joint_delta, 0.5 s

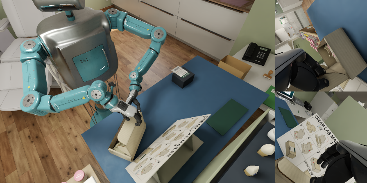R joints 77 25 -70 89 50 -65 36, 585 -45 248, 12 6 -99, 88 45 13, 34, tips 15 23 124, 21 71 126, 4 71 125. L joints 80 33 -118 107 -26 -33 25, 515 34 126, 93 -10 -35, 16 97 16, 0, tips 15 -38 124, 21 -51 126, 3 -48 125. Torso joints 421. Base. Camera 902 -220 898, -52 36 -77, 62 78 -6

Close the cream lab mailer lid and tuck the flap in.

R486491492471515515466504t500498500i500502500m500502500 L502499499500502500499500t497474488i497522489m502507496 B500500500
